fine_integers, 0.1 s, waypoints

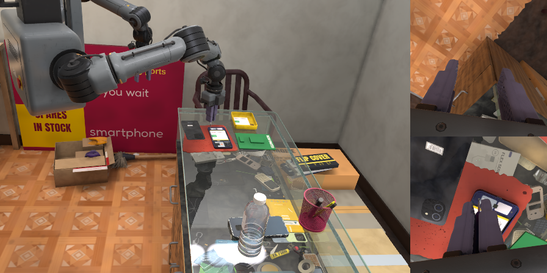R 590 -154 1020, 0 0 -100, 98 18 0, 9. L 475 252 1061, 0 -1 -100, 100 0 0, 50. Base. Camera -258 -1244 1723, 52 69 -50, 82 -56 9
59047,-15402,101963,20111,24134,-21,896,47451,25242,106132,22156,22201,-69,5006,0,0,0

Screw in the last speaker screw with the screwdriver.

59116,-15417,101708,24533,19611,-35,0,47409,25216,106116,22160,22205,-75,5006,-7,2,0
